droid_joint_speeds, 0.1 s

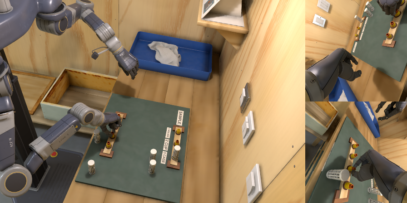R joints 51 45 -101 112 37 -58 -16, 407 -28 59, 30 -9 -95, 27 96 0, 2, tips 15 34 124, 16 58 125, 7 44 69, -9 41 61, -21 40 55. L joints 82 74 -96 129 47 -64 14, 416 249 164, 18 27 -95, -84 54 0, 11, tips 15 -29 124, 15 -65 125, 7 -43 74, -9 -40 66, -22 -39 60. Torso joints 651. Base. Camera 624 -722 996, -6 70 -71, 98 18 10

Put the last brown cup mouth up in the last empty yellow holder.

[-0.11, 0.11, 0.22, 0.14, 0.13, -0.21, 0.07, 0.94, -0.001, -0.024, 0.001, -0.001, 0.015, 0.002, 0.000, 0.000, 0.000, 0.000, 0.000, 0.000, 0.000, 0.000, 0.000, 0.00, 0.00, 0.00, 0.00, 0.00, 0.00, 0.00, 0.89, 0.000, 0.000, 0.000, 0.000, 0.000, 0.000, 0.000, 0.000, 0.000, 0.000, 0.000, 0.000, 0.000, 0.000, 0.000, 0.000, 0.000, 0.000, 0.00]
